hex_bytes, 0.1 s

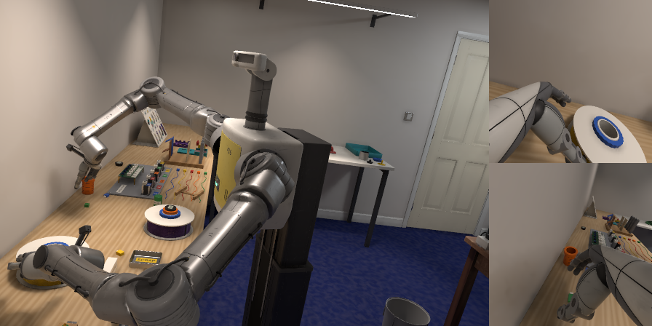R -607 588 1446, -40 92 1, -1 -2 100, 72, tips 11 7 134, 26 95 136, 7 95 135, -11 43 71. L -463 608 882, -26 58 78, 95 3 30, 104, tips 9 10 133, 25 -113 135, 7 -113 135, -11 -44 71. Base. Camera 1513, 4 27 96, 99 -14 0

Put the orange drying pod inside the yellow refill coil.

82492183A82B7887734E58008008008008008008008008008008008007FF80580480080080000B800800800800800800800800800800800800800800800
